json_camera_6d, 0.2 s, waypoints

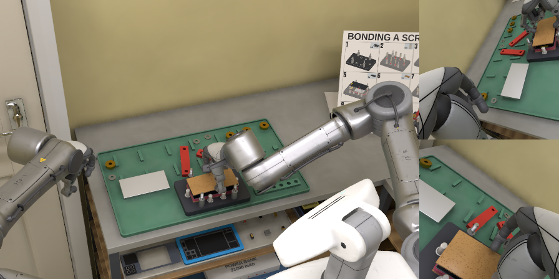R 7 105 1539, -8 74 67, -34 -65 68, 31, tips 14 18 124, 16 82 124, 7 49 68, -11 47 61. L -301 102 1390, -4 72 69, -43 61 -66, 24, tips 15 -23 122, 17 -79 123, 7 -47 80, -11 -43 72. Base. Camera 2049, 5 -72 -69
{"right": {"position": [0.007, 0.105, 1.539], "rotation": [-0.936, 0.172, -0.307, -0.342, -0.652, 0.676], "gripper": 0.031, "thumb": [0.014, 0.018, 0.124], "index": [0.016, 0.082, 0.124], "middle": [0.007, 0.049, 0.068], "ring": [-0.011, 0.047, 0.061]}, "left": {"position": [-0.301, 0.102, 1.390], "rotation": [0.901, 0.328, -0.285, -0.432, 0.613, -0.661], "gripper": 0.024, "thumb": [0.015, -0.023, 0.122], "index": [0.017, -0.079, 0.123], "middle": [0.007, -0.047, 0.080], "ring": [-0.011, -0.043, 0.072]}, "base": [0.000, 0.000, 0.000]}

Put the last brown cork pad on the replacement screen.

{"right": {"position": [0.008, 0.108, 1.542], "rotation": [-0.929, 0.145, -0.339, -0.349, -0.644, 0.680], "gripper": 0.016, "thumb": [0.013, 0.027, 0.123], "index": [0.017, 0.074, 0.122], "middle": [0.007, 0.049, 0.068], "ring": [-0.011, 0.047, 0.061]}, "left": {"position": [-0.300, 0.102, 1.390], "rotation": [0.901, 0.328, -0.285, -0.432, 0.612, -0.662], "gripper": 0.024, "thumb": [0.016, -0.023, 0.122], "index": [0.017, -0.079, 0.124], "middle": [0.007, -0.047, 0.080], "ring": [-0.011, -0.044, 0.071]}, "base": [0.000, 0.000, 0.000]}
